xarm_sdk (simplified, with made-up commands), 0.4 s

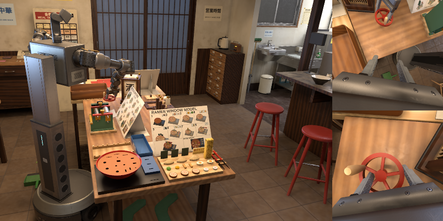R 567 -20 79, 14 42 -90, 94 -35 -1, 78. L 434 214 283, 10 -40 -91, -97 -26 1, 53. Base. Camera -1264 -1582 941, 82 44 -38, 48 -87 4
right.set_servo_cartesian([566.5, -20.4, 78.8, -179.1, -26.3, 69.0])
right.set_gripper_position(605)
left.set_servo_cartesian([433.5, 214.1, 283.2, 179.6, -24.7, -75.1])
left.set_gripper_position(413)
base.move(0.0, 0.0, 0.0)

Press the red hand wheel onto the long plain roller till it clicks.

right.set_servo_cartesian([487.1, -107.2, 148.9, -170.5, -33.5, 45.0])
right.set_gripper_position(304)
left.set_servo_cartesian([432.6, 213.4, 283.7, 179.7, -24.6, -75.1])
base.move(0.3, 0.0, 0.0)
